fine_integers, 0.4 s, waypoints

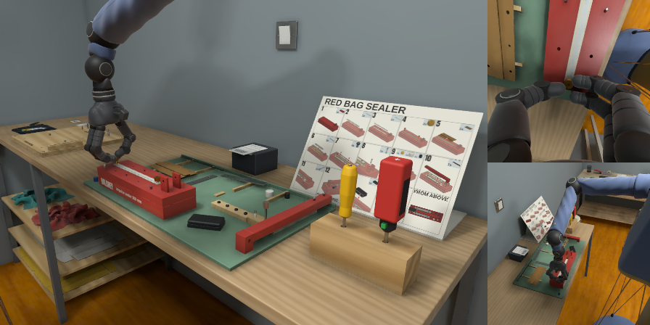R 532 163 87, 5 2 -100, -94 -33 -5, 7, tips 0 -17 158, 15 14 160, -15 12 159. Camera 261 -917 406, 54 79 -30, 82 -57 0
53165,16263,8682,-25305,17916,-481,737,0,-1671,15797,1517,1421,15982,-1517,1211,15916

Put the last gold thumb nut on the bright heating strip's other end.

53151,16194,8116,-25447,17788,-554,663,0,-1650,15710,1517,1249,15971,-1517,1199,15922
